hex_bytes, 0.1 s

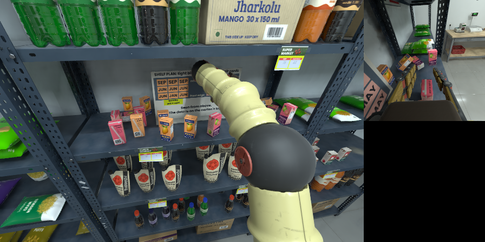R 320 266 629, 88 45 18, 19 1 -98, 52. Base. Head -10 32. Camera 400, 0 53 85, 100 0 0

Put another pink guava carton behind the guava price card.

83384E90881D7FA7EF7B5800800800800800
